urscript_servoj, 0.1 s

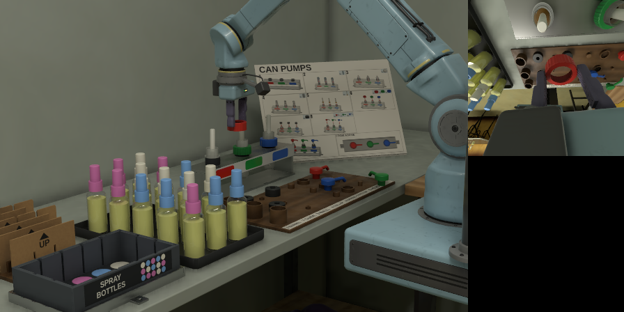R joints -6 39 -5 87 -13 63 -32, 631 26 972, 1 0 -100, 26 -97 0, 44. Torso joints 518. Base. Camera -595 1309 1298, 67 -71 -22, -73 -69 -2
servoj([-0.1032, 0.6772, -0.0900, 1.5183, -0.2276, 1.0980, -0.5639])
rq_move(98)
set_torso([0.518])
set_base([0.000, 0.000, 0.0000])

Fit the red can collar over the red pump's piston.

servoj([-0.1316, 0.7450, -0.0906, 1.3317, -0.2713, 1.2415, -0.5732])
rq_move(120)
